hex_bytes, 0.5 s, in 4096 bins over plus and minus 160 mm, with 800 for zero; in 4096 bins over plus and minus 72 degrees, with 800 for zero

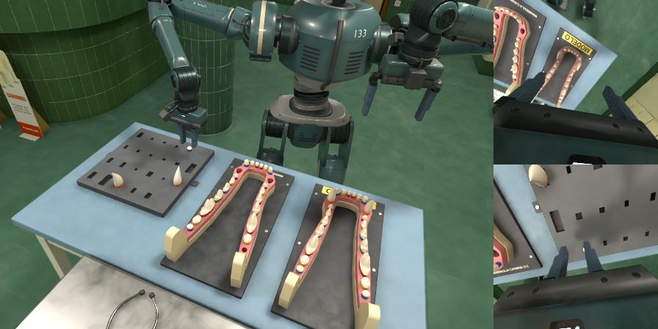R -143 612 826, 0 100 0, -92 0 39, 30. L 352 357 632, 0 100 0, 100 0 -8, 110. Base. Camera 677, 4 64 76, 100 -6 0

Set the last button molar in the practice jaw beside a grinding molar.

6A98D094F8017FC7EDB94800800800800800800000800800800
